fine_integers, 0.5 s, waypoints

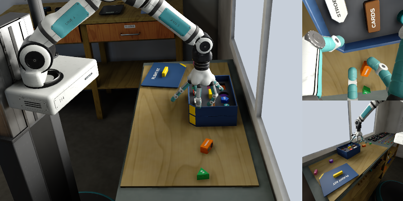R 580 298 939, -2 -2 -100, 65 -76 1, 56, tips 0 -36 147, 110 -36 132, 21 29 147, -22 29 147, -109 -35 132. Base. Camera 927 -915 1708, -37 78 -52, 92 38 -8
58004,29811,93854,29303,10881,-413,5643,0,-3615,14694,11022,-3582,13166,2124,2898,14664,-2179,2937,14690,-10926,-3542,13238,0,0,0

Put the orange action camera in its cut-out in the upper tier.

63349,17964,92200,24955,19077,-32,5641,0,-3615,14704,11301,-3705,12895,2146,2897,14716,-2158,2924,14695,-11216,-3628,13015,2,13,-1
